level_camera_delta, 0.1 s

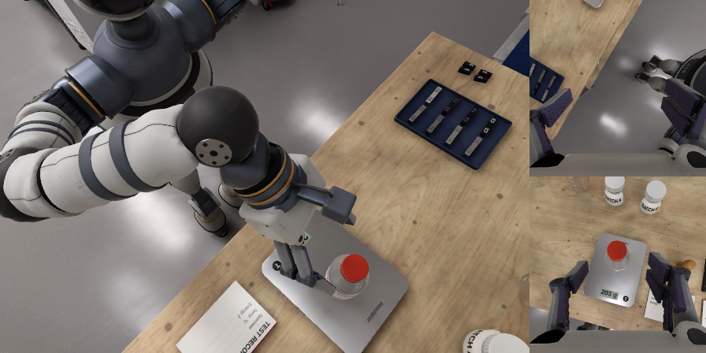R 53 422 99, 48 84 -26, -48 0 -88, 84. L 28 346 474, -4 97 -24, -98 0 18, 120. Camera 632, -7 90 43, 100 8 0

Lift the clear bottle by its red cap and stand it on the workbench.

R500500500499500499500 L500500500500500500500
